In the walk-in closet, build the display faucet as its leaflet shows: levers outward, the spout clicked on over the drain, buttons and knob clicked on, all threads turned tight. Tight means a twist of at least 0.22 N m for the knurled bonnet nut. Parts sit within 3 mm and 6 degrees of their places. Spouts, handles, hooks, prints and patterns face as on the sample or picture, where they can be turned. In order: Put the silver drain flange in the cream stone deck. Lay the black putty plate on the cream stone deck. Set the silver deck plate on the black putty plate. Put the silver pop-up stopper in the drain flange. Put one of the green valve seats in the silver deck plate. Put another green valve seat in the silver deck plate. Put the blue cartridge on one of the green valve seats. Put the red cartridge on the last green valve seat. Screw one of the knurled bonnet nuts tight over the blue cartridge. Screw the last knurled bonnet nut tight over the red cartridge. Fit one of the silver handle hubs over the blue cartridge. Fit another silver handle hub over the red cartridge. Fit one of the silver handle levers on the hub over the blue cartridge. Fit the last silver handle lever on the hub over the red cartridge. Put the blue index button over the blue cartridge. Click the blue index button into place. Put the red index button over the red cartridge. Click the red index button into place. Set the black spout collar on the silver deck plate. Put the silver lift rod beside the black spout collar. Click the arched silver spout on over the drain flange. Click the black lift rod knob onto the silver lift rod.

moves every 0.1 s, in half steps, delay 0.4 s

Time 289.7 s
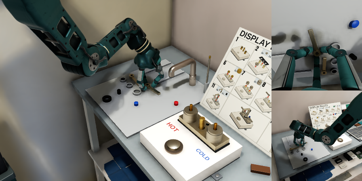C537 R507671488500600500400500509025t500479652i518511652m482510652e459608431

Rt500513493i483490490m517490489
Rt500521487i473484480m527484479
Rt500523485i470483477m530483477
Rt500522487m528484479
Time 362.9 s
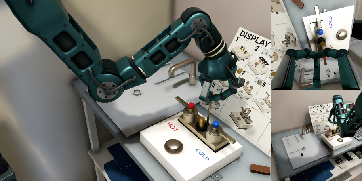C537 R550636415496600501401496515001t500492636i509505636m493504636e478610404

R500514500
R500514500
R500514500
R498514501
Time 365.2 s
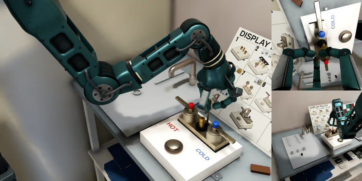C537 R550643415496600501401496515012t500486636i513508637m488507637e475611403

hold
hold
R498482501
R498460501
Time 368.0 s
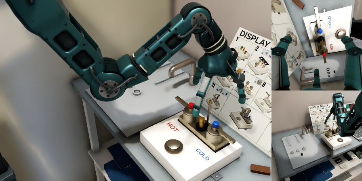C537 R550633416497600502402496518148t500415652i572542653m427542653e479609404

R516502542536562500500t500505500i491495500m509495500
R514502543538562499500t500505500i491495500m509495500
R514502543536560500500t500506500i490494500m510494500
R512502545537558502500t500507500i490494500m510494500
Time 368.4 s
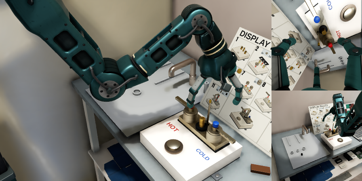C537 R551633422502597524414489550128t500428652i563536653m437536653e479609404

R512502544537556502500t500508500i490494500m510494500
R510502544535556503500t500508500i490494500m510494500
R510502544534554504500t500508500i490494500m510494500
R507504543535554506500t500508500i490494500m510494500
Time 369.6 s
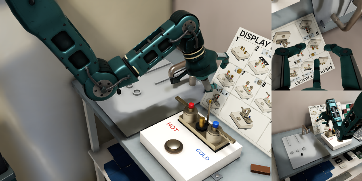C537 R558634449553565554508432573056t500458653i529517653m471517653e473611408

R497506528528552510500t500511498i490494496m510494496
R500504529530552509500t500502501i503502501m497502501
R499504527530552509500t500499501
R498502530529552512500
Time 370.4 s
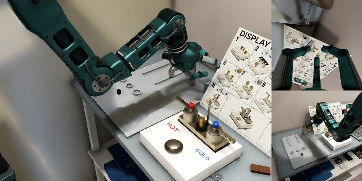C537 R558636461578556529554417516039t500471652i523513652m477513652e470611414

R498494530534556519500
R497492528532558520500
R494494530533558521500
R494494530534558523500
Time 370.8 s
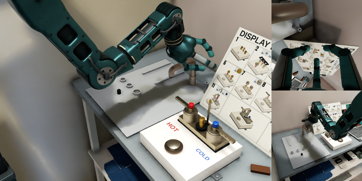C537 R557635467580559511560424477045t500469652i527515653m473515653e472609419

R492494532532558524500
R491494530532560527500
R488496529532560527500
R488496529532560527500
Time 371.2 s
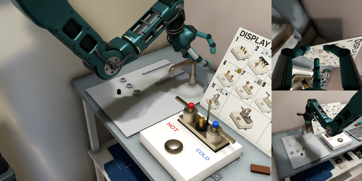C537 R556634472572569495552441438045t500469652i527515653m473515653e476605424

R488498529530560528500
R489500527529562529500
R489506524527562527500
R493510522527562527500
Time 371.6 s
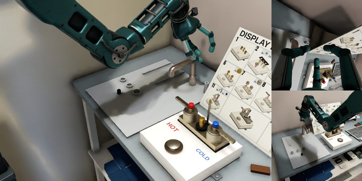C537 R554633478553583485527466410045t500469652i527515653m473515653e480600430

R496512519526564526500
R498516518524564525500
R499518517523558524500
R502520513520552520500
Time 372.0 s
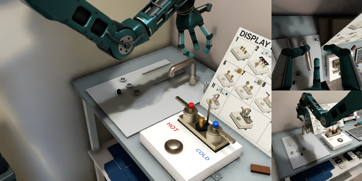C537 R551633484529595485490488401045t500469652i527515653m473515653e484595433

R501518509513536513500
R501514504506520506500
R501508502503506501500
hold
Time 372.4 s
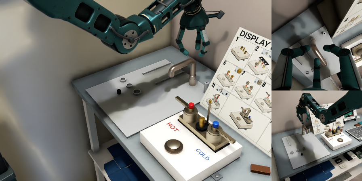C537 R550636488506600494450498414045t500469652i527515653m473515653e488592435

R500504500
R500502500500500500500
hold
hold
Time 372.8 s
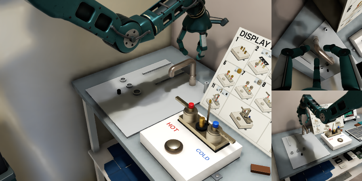C537 R550638489500600500435500424045t500469652i527515653m473515653e488592435

R501516502
R499532503
R499544503
R501546502
R500542500500498500500
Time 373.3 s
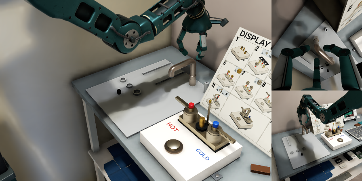C537 R550638489500600500435500424045t500469652i527515653m473515653e488592434

R500534500
R500520500
hold
hold
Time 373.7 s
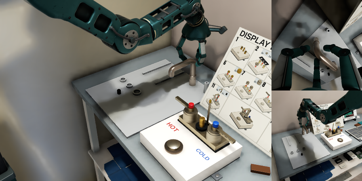C537 R550646490500600500435500424045t500469652i527515653m473515653e488592434

Rt500502500i497498500m503498500
Rt500505500i495497500m505497500
hold
Rt500505500i495497499m505497499
Rt500504500i495497499m505497499
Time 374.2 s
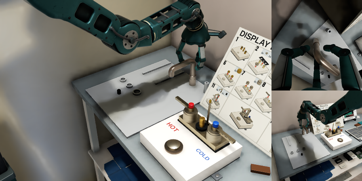C537 R550650490500600500436500423045t500469652i527515653m473515653e488592434

Rt500504500i495497500m505497500
Rt500504500
Rt500504500i496498500m504498500
Rt500504500i496497500m505497500
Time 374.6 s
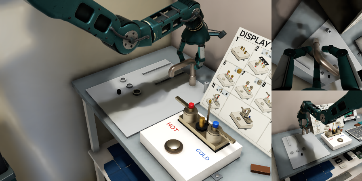C537 R550650490500600500436500423032t500475652i521512652m479512652e488593434

Rt500504500i495497500
Rt500504500i500500499m500500499
Rt500506497i491495495m510494495
Rt500520489i473485481m527484481
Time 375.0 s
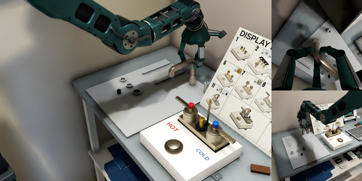C537 R550650490500600500436500423022t500480652i516509653m483510653e488593434

Rt500531479i461477466m540477465
Rt500534476i458476460m542476459
hold
R500500500
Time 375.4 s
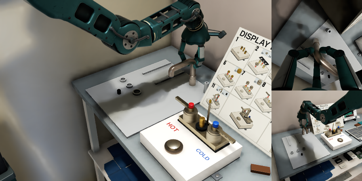C537 R550650490500600500436500423018t500483652i515509652m485509652e488593434

Rm541477460
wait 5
R500500500
hold
hold
R500478500
R499454498
R499424496
R500410488
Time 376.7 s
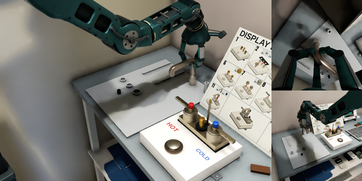C537 R550650490500600500436500423015t500485651i514508652m486508652e488593434

R501406468498500501500
R501414447
R497430426
R493444412497500502500
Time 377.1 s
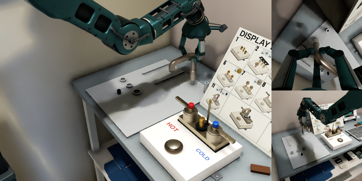C537 R550641489500600500436500423015t500485651i514508652m486508652e488593434

R484460403
R482468399
R477480398
R475484397
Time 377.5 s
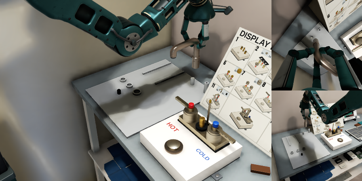C537 R550623480500600500436500423015t500485651i514508652m486508652e489593431

R474490395498500504500
R474492395
R476496397497500502500
R479498394497500502500
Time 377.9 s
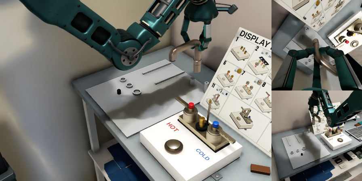C537 R546616460500600499436500423015t500485651i514508652m486508652e488599421

R486502394
R496506395
R513520406t500532477i459477460m541478460
R526532423i459477460m542478460
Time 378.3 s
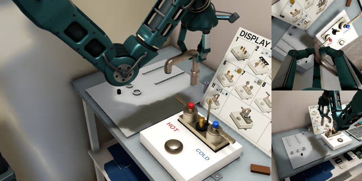C537 R541614439500600499436499423015t500485651i514508652m486508652e486604411

R525542455i459477460m542478460
R516542480498500501500i459477460m542478460
R505528497i459477460m542478460
Ri459477460m542478460
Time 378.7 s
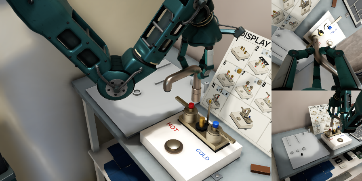C537 R540615418499600498436498423015t500485651i514508652m486508652e485606400

Ri459477460m542478460
Ri459477460m542478460
Ri458477460m542478460
Ri458477460m542478460
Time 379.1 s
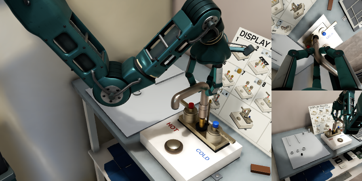C537 R544622412498600498436497423015t500485651i514508652m486508652e483607397

Ri458477460m542478460
Ri458477460m542478460
R500502500498500501500i458477460m542478460
R503504501496500505500i458477460m542478460
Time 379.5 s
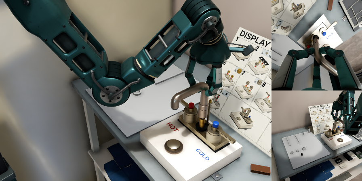C537 R544622412498600498436497423015t500485651i514508652m486508652e483607397

R506508501494500506500i458477460m542478460
R504506502496500505500i458477460m542478460
R501504502i458477460m542478460
Ri458477460m542478460
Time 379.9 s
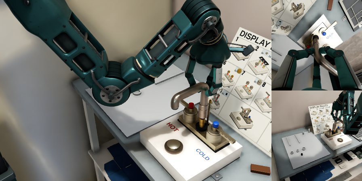C537 R544623412498600497436496423015t500485651i514508652m486508652e483607397

Ri458477460m542478460
Ri458477460m542478460
Ri458478460m542478460
Ri458478460m542478460
